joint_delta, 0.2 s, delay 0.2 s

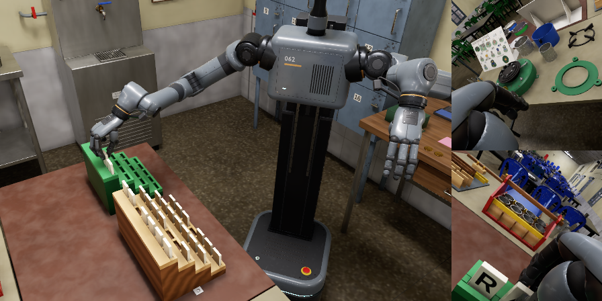R joints -6 53 13 104 27 -66 42, 527 -588 202, 15 -7 -99, 79 -59 16, 1, tips 16 37 123, 24 55 125, 6 55 124, -13 42 57. L joints 27 82 -7 133 69 -84 51, 519 277 380, 0 0 -100, -100 0 0, 96, tips 17 13 122, 29 -106 123, 6 -107 125, -18 -107 121. Torso joints 713. Camera 1431 130 954, -79 -26 -56, -32 95 1

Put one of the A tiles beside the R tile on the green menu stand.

R498495495496494508501502t500499500i500501500m500501500r500499500 L499500501500500500500500
